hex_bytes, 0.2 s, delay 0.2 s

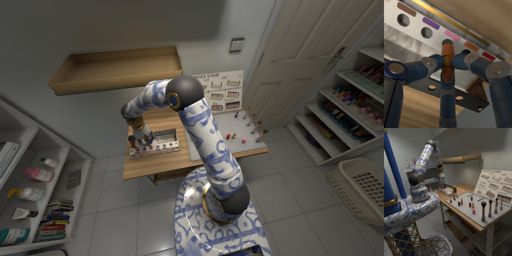R -258 647 378, 1 100 0, -98 1 -19, 10, tips 0 -13 146, 12 7 146, -11 6 147. Base. Head -11 54. Camera 771, 0 80 59, 100 0 0

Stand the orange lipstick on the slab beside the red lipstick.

7EF8648D9800800800FFF800800800800800800800800800800800800800800
